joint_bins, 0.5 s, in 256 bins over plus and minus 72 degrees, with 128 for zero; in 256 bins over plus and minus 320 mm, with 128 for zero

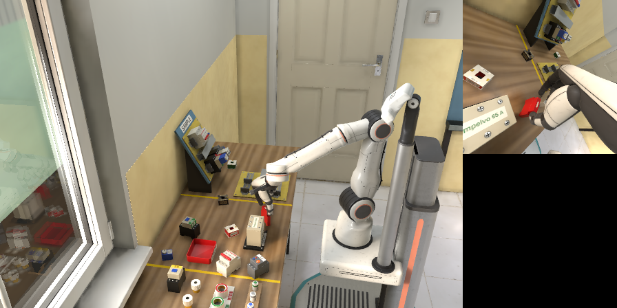R joints -25 -13 129 -65 81 68, 442 28 83, -12 -10 -99, 62 -79 0, 35, tips 21 28 177, 21 107 178, 9 62 105, -14 57 94, -31 56 84. Torso joints 329. Camera 184 1550 1215, 22 -84 -49, -97 -24 -3

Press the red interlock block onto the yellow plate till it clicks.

128 129 130 128 125 131 46 128 130 128 128 126 128 128 128 128 128 128 128 128 128 128 128
